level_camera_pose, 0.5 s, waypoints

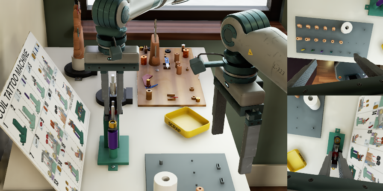R -69 642 1036, 0 100 0, -100 0 -2, 20. L 188 590 804, 0 100 0, -26 0 97, 128. Base. Camera 767, 1 50 86, 100 -1 0
R483661509500600500400500498020 L547647451500600500474500597128 B500500500

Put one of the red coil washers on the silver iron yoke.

R483661509500600500400500497030
